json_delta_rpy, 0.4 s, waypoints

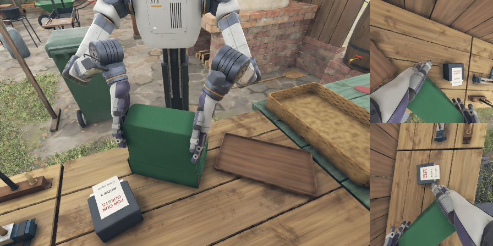R 616 -34 238, 36 82 -45, 27 -55 -79, 29, tips 55 104 74, 27 143 97, 4 153 102, -17 148 94, -40 123 85. L 638 57 237, -5 -89 -45, -49 -37 79, 30, tips 56 -104 74, 26 -143 97, 4 -153 102, -17 -148 94, -39 -122 86. Base. Camera 1032 104 605, -75 -4 -66, -3 100 -2

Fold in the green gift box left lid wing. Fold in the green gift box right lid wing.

{"right": {"position": {"x": -30.1, "y": 10.1, "z": -15.3}, "rotation": {"roll": -1.9, "pitch": -10.6, "yaw": 0.5}, "grip": 0.30, "thumb": {"thumb_x": 0.6, "thumb_y": 0.0, "thumb_z": -0.5}, "index": {"index_x": -0.1, "index_y": 0.0, "index_z": 0.0}, "middle": {"middle_x": -0.1, "middle_y": 0.0, "middle_z": 0.0}, "ring": {"ring_x": -1.0, "ring_y": -3.9, "ring_z": 4.8}, "little": {"little_x": 0.1, "little_y": -4.3, "little_z": 4.8}}, "left": {"position": {"x": -30.6, "y": 5.7, "z": -14.9}, "rotation": {"roll": -3.4, "pitch": -10.9, "yaw": 0.0}, "thumb": {"thumb_x": -0.4, "thumb_y": 0.0, "thumb_z": 0.5}, "index": {"index_x": 0.0, "index_y": 0.6, "index_z": 0.8}, "middle": {"middle_x": -0.2, "middle_y": 0.1, "middle_z": 0.2}, "ring": {"ring_x": 0.0, "ring_y": 5.0, "ring_z": 6.0}, "little": {"little_x": 0.1, "little_y": 2.0, "little_z": 2.3}}, "base": {"forward": 0.0, "left": -0.1, "turn_left": 0.0}}
